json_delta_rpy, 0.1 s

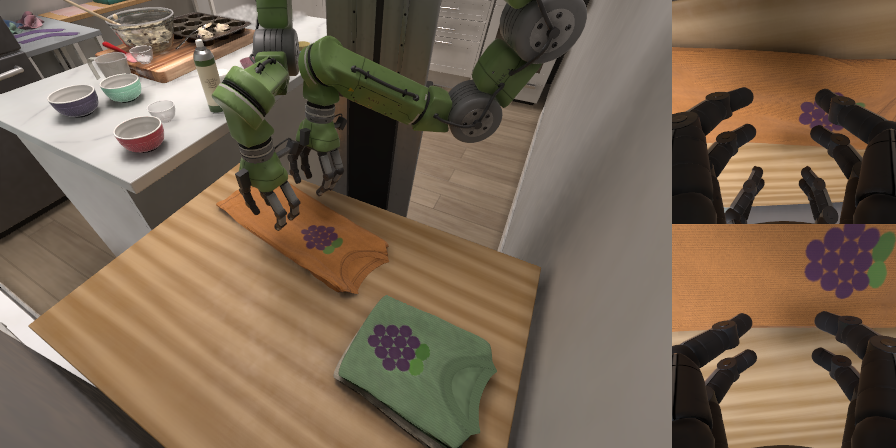R 300 -137 97, -3 1 -100, 41 91 0, 52, tips 18 -34 146, 18 34 146, -18 34 147, -18 -34 146. L 183 -84 99, 19 -8 -98, 41 91 0, 52, tips 19 34 146, 18 -34 146, -18 -34 146, -18 34 146. Base. Camera 740 138 578, -66 -20 -72, -28 96 -2

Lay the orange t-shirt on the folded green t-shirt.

{"right": {"position": {"x": 0.5, "y": -0.2, "z": -0.2}, "grip": 0.41}, "left": {"position": {"x": 0.6, "y": -0.2, "z": -0.1}}}
